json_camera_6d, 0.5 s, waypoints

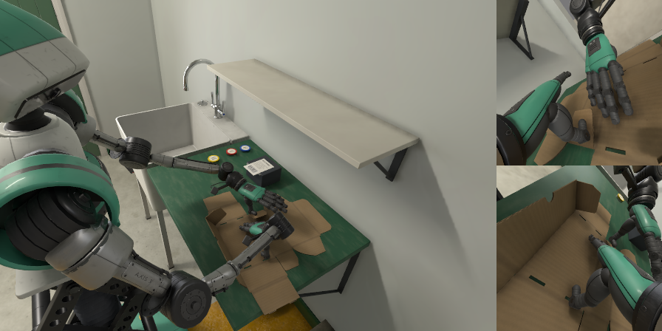R 34 294 973, 2 85 53, -49 -45 75, 96, tips 15 16 107, 28 148 91, 5 158 96, -15 144 98, -39 124 84. L 55 191 1052, 39 88 28, -72 10 69, 96, tips 16 -16 107, 27 -143 97, 4 -153 102, -17 -145 97, -38 -123 85. Base. Camera 807, 5 -80 -59
{"right": {"position": [0.034, 0.294, 0.973], "rotation": [-0.874, 0.272, -0.403, -0.486, -0.449, 0.750], "gripper": 0.096, "thumb": [0.015, 0.016, 0.107], "index": [0.028, 0.148, 0.091], "middle": [0.005, 0.158, 0.096], "ring": [-0.015, 0.144, 0.098], "little": [-0.039, 0.124, 0.084]}, "left": {"position": [0.055, 0.191, 1.052], "rotation": [-0.575, 0.466, -0.673, -0.720, 0.103, 0.687], "gripper": 0.096, "thumb": [0.016, -0.016, 0.107], "index": [0.027, -0.143, 0.097], "middle": [0.004, -0.153, 0.102], "ring": [-0.017, -0.145, 0.097], "little": [-0.038, -0.123, 0.085]}, "base": [0.000, 0.000, 0.000]}

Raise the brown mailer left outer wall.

{"right": {"position": [0.030, 0.309, 0.977], "rotation": [-0.862, 0.266, -0.430, -0.506, -0.416, 0.756], "gripper": 0.096, "thumb": [0.016, 0.016, 0.107], "index": [0.029, 0.149, 0.090], "middle": [0.013, 0.149, 0.107], "ring": [-0.014, 0.141, 0.101], "little": [-0.039, 0.124, 0.084]}, "left": {"position": [0.013, 0.132, 1.085], "rotation": [-0.572, 0.465, -0.676, -0.714, 0.123, 0.689], "gripper": 0.095, "thumb": [0.015, -0.016, 0.107], "index": [0.027, -0.143, 0.097], "middle": [0.004, -0.153, 0.103], "ring": [-0.017, -0.145, 0.097], "little": [-0.038, -0.123, 0.085]}, "base": [0.000, 0.000, 0.000]}
